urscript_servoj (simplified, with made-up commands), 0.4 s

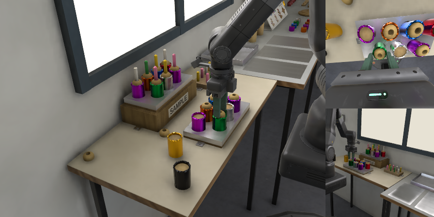R joints -22 26 117 0 37 22, 381 60 93, 0 0 -100, 0 -100 0, 40. Torso joints 424. Base. Camera 60 863 607, 48 -72 -50, -85 -52 -7
servoj([-0.3848, 0.4463, 2.0450, -0.0015, 0.6500, 0.3830])
rq_move(162)
set_torso([0.424])
set_base([0.000, 0.000, 0.0000])

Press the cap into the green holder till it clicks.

servoj([-0.3842, 0.4326, 2.0377, -0.0021, 0.6718, 0.3828])
set_base([0.000, 0.000, 0.0001])
